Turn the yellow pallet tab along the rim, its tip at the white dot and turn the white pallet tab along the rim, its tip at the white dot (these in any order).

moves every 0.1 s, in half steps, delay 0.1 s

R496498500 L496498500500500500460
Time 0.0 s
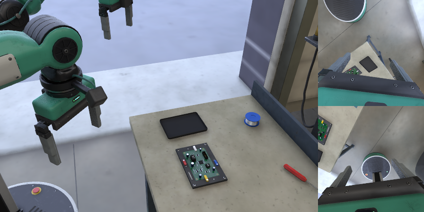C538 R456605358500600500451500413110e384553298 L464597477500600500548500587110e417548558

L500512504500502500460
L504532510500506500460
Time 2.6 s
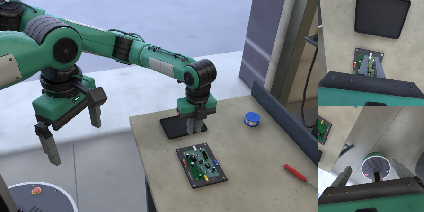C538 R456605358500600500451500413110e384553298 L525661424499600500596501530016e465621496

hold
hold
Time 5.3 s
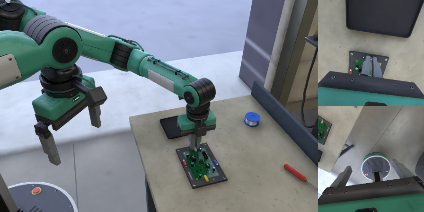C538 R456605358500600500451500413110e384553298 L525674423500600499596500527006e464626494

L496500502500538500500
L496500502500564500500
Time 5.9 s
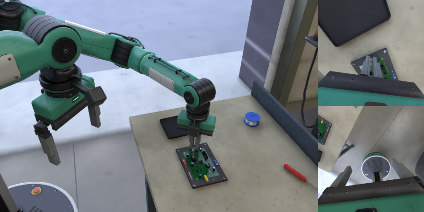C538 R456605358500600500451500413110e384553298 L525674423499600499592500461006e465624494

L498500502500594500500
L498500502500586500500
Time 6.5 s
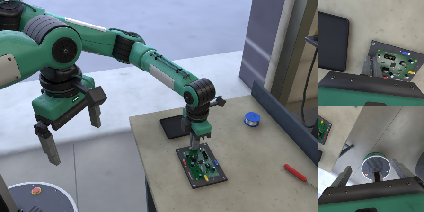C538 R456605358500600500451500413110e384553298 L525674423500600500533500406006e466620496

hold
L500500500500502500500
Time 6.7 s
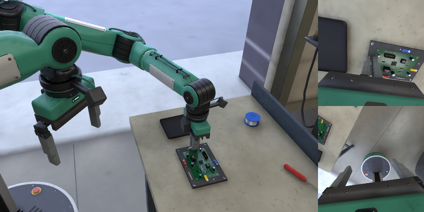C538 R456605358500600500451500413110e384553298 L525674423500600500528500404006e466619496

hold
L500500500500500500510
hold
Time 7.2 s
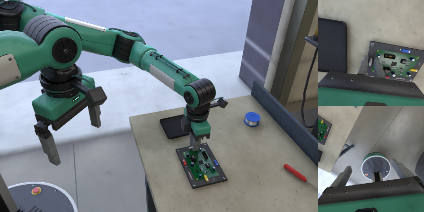C538 R456605358500600500451500413110e384553298 L525675423500600500528500404016e466619496

L496492500
L496476500
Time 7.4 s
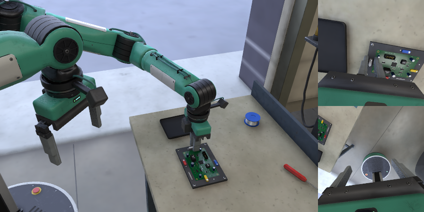C538 R456605358500600500451500413110e384553298 L525675423499600500528500404016e466619496

L498460498500498500500
R498498500 L500460490500484500500
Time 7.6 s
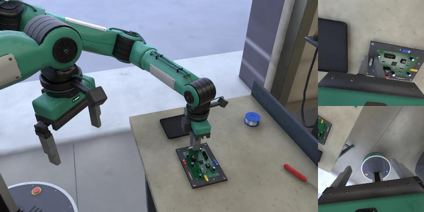C538 R456605358500600500451500413110e384553298 L525672423500600500528500404016e467618496

L502468482500468500500
L503474464500448500500
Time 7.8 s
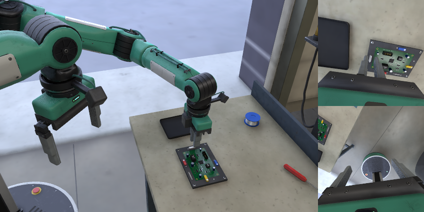C538 R456605358500600500451500413110e384553298 L525668422499600500535500406016e467617495

L507474452502432500500
L511478442502426498500
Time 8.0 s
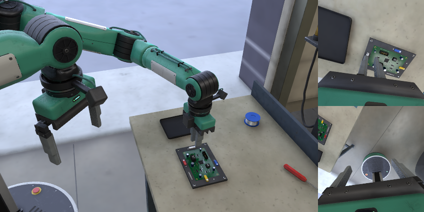C538 R456605358500600500451500413110e384553298 L526666419499600500549500413016e468617492

L511482442500426498500
L509488442500424498500
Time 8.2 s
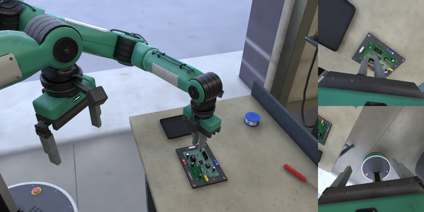C538 R456605358500600500451500413110e384553299 L528664412499600500575500434016e469618482

R496498500 L510492440500424498500
L510498438500424498500
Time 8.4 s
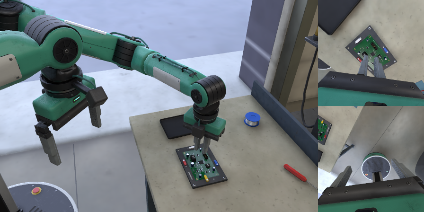C538 R456605358500600500451500413110e384553299 L529663405500600500591500458016e469618475

L510500440500426498500
L509504446500430500500e500490428
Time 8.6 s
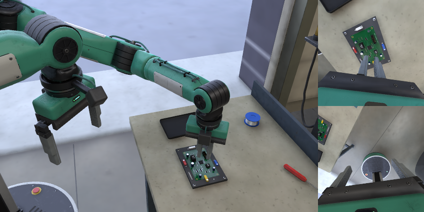C538 R456605358500600500451500413110e384553299 L530663400500600499597500477016e469618472

L507506454500440500500
L505506466500454498500
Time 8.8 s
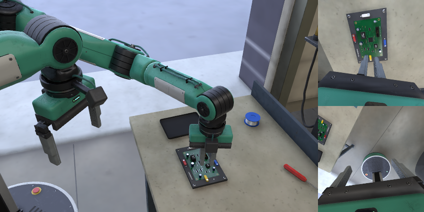C538 R456605358500600500451500413110e384553299 L531664394499600500600501503016e469617464

L501506480500472498500
L498502492500486498500
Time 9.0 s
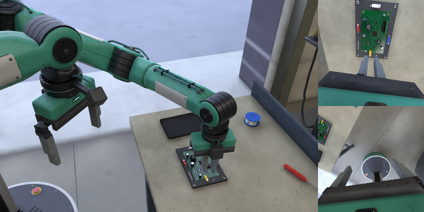C538 R456605358500600500451500413110e384553299 L532665390500600500597500524016e469617459

L498500498
hold
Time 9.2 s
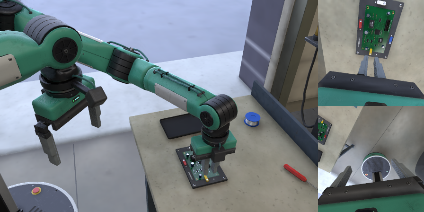C538 R456605358500600500451500413110e384553299 L532665389500600500596500528016e469617458

hold
L496516500
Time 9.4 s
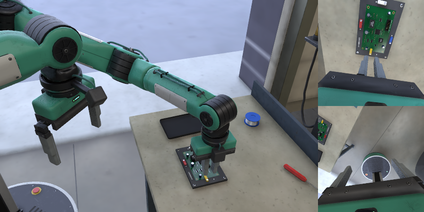C538 R456605358500600500451500413110e384553298 L532665389500600499596500528016e469617458

L494532500
L494538500
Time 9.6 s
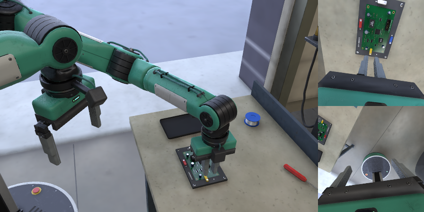C538 R456605358500600500451500413110e384553298 L532667389500600499596500528016e468617458

L496530500
L496520500
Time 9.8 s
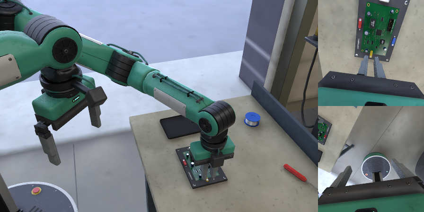C538 R456605358500600500451500413110e384553298 L532672389500600499596500528016e467620458

L496512500
L496506500
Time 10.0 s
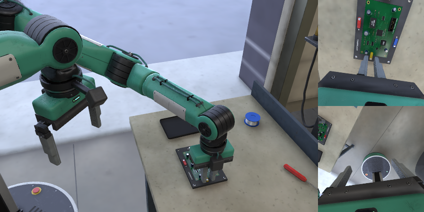C538 R456605358500600500451500413110e384553299 L532674389500600499596500528016e467620457

hold
hold
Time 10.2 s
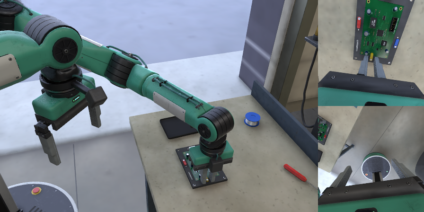C538 R456605358500600500451500413110e384553299 L532675389500600499596500528016e467621457

hold
L498496502500500500484
hold
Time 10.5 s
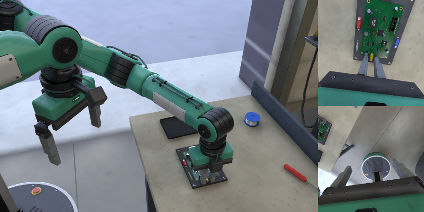C538 R456605358500600500451500413110e384553299 L532675389500600499596500528016e467621457

hold
hold
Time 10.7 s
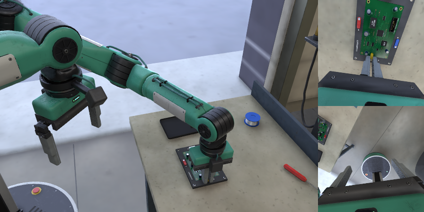C538 R456605358500600500451500413110e384553299 L532675389500600499596500528007e467621457

L498498500500510500500
L498498500500528500500
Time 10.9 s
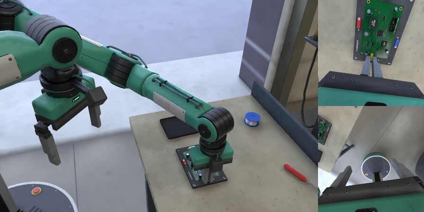C538 R456605358500600500451500413110e384553298 L532675389500600499596500528006e467621457

L498498500500552500500
L498498500500574500500
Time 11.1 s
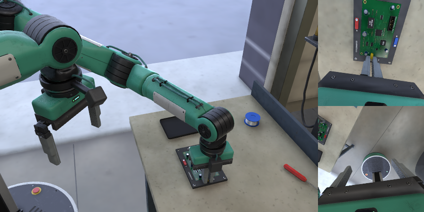C538 R456605358500600500451500413110e384553299 L532675389500600499598500519006e467620457

L498498500500586500500
L498498500500592500500
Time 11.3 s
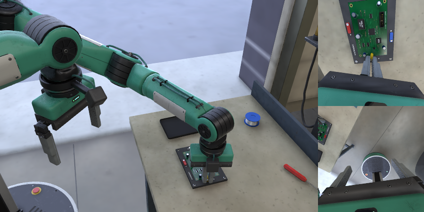C538 R456605358500600500451500413110e384553299 L532675389500600500599500484006e468619458

L498498500500592500500
L498498500500592502500e504480494
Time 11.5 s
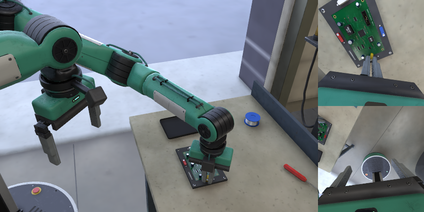C538 R456605358500600500451500413110e384553299 L532675389500600500592500460006e468619458

L498498500500588502500
L498498502500582500500
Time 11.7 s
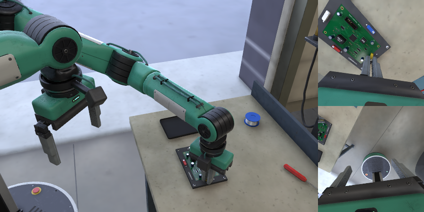C538 R456605358500600500451500413110e384553299 L532675389500600500573500432006e468617458

L498498502500566500500
L498498500500544500500
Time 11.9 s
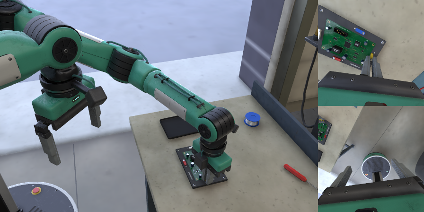C538 R456605358500600500451500413110e384553299 L532675389499600500549500413006e469616458

L498498500500526500500
hold
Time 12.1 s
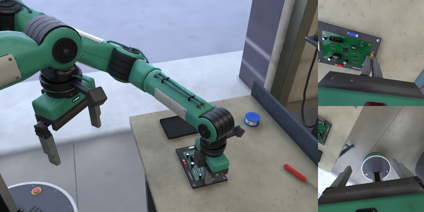C538 R456605358500600500451500413110e384553298 L532675389500600500533500405006e469616458

hold
hold
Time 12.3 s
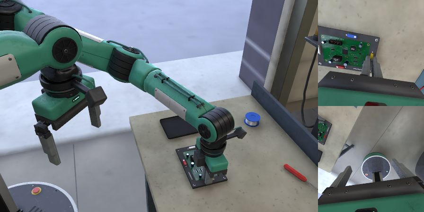C538 R456605358500600500451500413110e384553298 L532675389500600500528500404006e469616458

L498498500500500500510
hold
